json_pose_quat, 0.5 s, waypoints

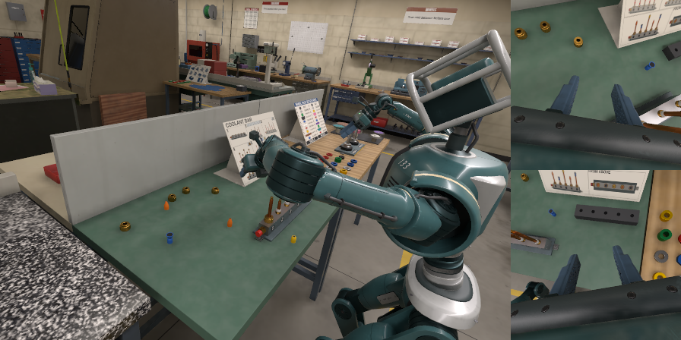R 400 -404 265, 58 21 -79, 35 -94 1, 50. L 564 100 181, 59 -38 -71, -56 -83 -1, 50. Base. Camera 116 833 586, 46 -78 -42, -83 -54 10
{"right": {"position": [0.400, -0.404, 0.265], "rotation": [0.052, -0.930, -0.170, -0.322], "gripper": 0.050}, "left": {"position": [0.564, 0.100, 0.181], "rotation": [0.105, 0.885, -0.272, 0.363], "gripper": 0.050}, "base": [0.000, 0.000, 0.000]}

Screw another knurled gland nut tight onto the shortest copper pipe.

{"right": {"position": [0.400, -0.404, 0.264]}, "left": {"position": [0.731, 0.056, 0.066], "rotation": [0.036, 0.917, -0.095, 0.385]}}
